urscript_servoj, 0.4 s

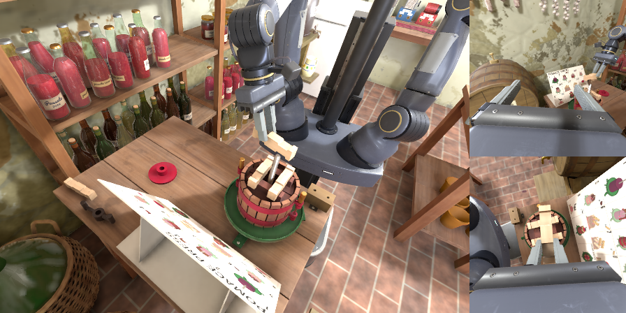R joints -69 15 -68 95 16 73 -74, 424 -139 1084, 12 36 -92, 95 -31 0, 22. L joints 38 -29 -9 124 71 76 63, 330 279 1200, 82 -57 -7, -57 -81 -14, 110. Torso joints 457. Base. Camera 850 -43 1439, -64 -26 -72, -44 89 7
servoj([-1.2089, 0.2597, -1.1847, 1.6524, 0.2707, 1.2784, -1.2943]) # right
rq_move(204) # right
servoj([0.6559, -0.5145, -0.1602, 2.1729, 1.2439, 1.3267, 1.0983]) # left
rq_move(0) # left
set_torso([0.457])
set_base([0.000, 0.000, 0.0000])

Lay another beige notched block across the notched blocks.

servoj([-0.9101, 0.4430, -1.0063, 1.6580, 0.4522, 1.2070, -1.6229]) # right
rq_move(255) # right
servoj([0.6555, -0.5135, -0.1610, 2.1724, 1.2433, 1.3283, 1.0980]) # left
set_base([0.000, 0.000, 0.0002])
